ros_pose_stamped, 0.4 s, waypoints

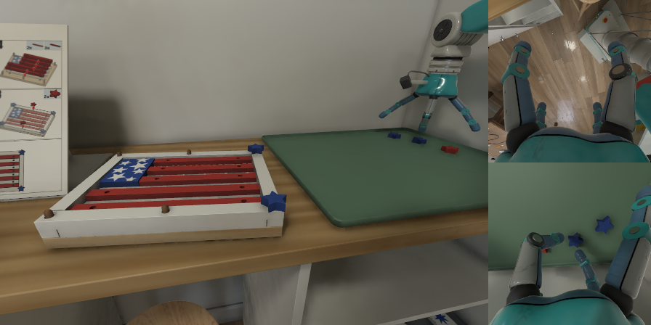R 306 -769 55, 2 1 -100, 23 -97 0, 27, tips 0 -20 123, 96 0 108, 0 21 123, -96 0 109. L 332 248 203, 0 0 -100, 0 -100 0, 126, tips 0 73 123, 73 0 123, 0 -73 123, -73 0 123. Base. Head -38 24. Camera 149 -57 201, 72 -56 -41, -62 -79 0
right_pose: {position: {x: 0.3059, y: -0.7688, z: 0.0550}, orientation: {x: -0.993, y: -0.116, z: -0.009, w: 0.003}}
right_gripper: {position: 0.0274}
right_thumb: {thumb_x: 0.0000, thumb_y: -0.0202, thumb_z: 0.1229}
right_index: {index_x: 0.0962, index_y: 0.0000, index_z: 0.1083}
right_middle: {middle_x: 0.0000, middle_y: 0.0206, middle_z: 0.1231}
right_ring: {ring_x: -0.0957, ring_y: 0.0000, ring_z: 0.1086}
left_pose: {position: {x: 0.3322, y: 0.2482, z: 0.2028}, orientation: {x: -1.000, y: 0.000, z: 0.001, w: 0.000}}
left_gripper: {position: 0.1261}
left_thumb: {thumb_x: 0.0000, thumb_y: 0.0727, thumb_z: 0.1231}
left_index: {index_x: 0.0728, index_y: 0.0000, index_z: 0.1231}
left_middle: {middle_x: 0.0000, middle_y: -0.0728, middle_z: 0.1231}
left_ring: {ring_x: -0.0728, ring_y: 0.0000, ring_z: 0.1231}
base: {forward: 0.0000, left: 0.0000, turn_left: 0.000}
head: {pan: -0.663, tilt: 0.420}

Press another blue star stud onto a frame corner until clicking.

right_pose: {position: {x: 0.3058, y: -0.7920, z: 0.0539}, orientation: {x: -0.997, y: -0.081, z: -0.009, w: -0.003}}
right_gripper: {position: 0.0275}
right_thumb: {thumb_x: 0.0000, thumb_y: -0.0198, thumb_z: 0.1229}
right_index: {index_x: 0.0954, index_y: 0.0000, index_z: 0.1087}
right_middle: {middle_x: 0.0000, middle_y: 0.0207, middle_z: 0.1230}
right_ring: {ring_x: -0.0953, ring_y: 0.0000, ring_z: 0.1091}
left_pose: {position: {x: 0.3322, y: 0.2485, z: 0.2027}, orientation: {x: -1.000, y: 0.000, z: 0.001, w: 0.000}}
base: {forward: 0.0000, left: -0.0002, turn_left: 0.000}
